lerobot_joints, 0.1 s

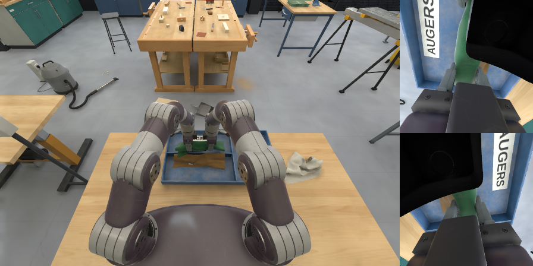R joints -15 60 10 75 0 34 -75, 528 -62 903, 0 0 -100, 100 1 0, 42. L joints -15 56 19 68 0 37 -75, 527 62 904, -1 0 -100, -100 -1 1, 46. Torso joints 806. Base. Head 0 52. Camera 20 0 1675, 61 0 -79, 0 -100 0
{"right_j1.pos": -15.3, "right_j2.pos": 59.9, "right_j3.pos": 10.0, "right_j4.pos": 75.4, "right_j5.pos": 0.0, "right_j6.pos": 34.3, "right_j7.pos": -75.5, "right_grip.pos": 45, "left_j1.pos": -15.2, "left_j2.pos": 55.9, "left_j3.pos": 19.4, "left_j4.pos": 67.8, "left_j5.pos": 0.4, "left_j6.pos": 37.5, "left_j7.pos": -74.6, "left_grip.pos": 49, "t1.pos": 806.0, "forward.pos": 0.0, "left.pos": 0.0, "turn_left.pos": 0.0, "pan.pos": 0.0, "tilt.pos": 52.1}

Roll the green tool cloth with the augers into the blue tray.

{"right_j1.pos": -14.9, "right_j2.pos": 64.6, "right_j3.pos": 8.9, "right_j4.pos": 70.5, "right_j5.pos": -0.1, "right_j6.pos": 35.3, "right_j7.pos": -75.7, "right_grip.pos": 35, "left_j1.pos": -14.8, "left_j2.pos": 61.1, "left_j3.pos": 17.8, "left_j4.pos": 62.8, "left_j5.pos": 0.3, "left_j6.pos": 38.5, "left_j7.pos": -75.0, "left_grip.pos": 39, "t1.pos": 806.1, "forward.pos": 0.1, "left.pos": 0.1, "turn_left.pos": 0.0, "pan.pos": 0.0, "tilt.pos": 52.1}
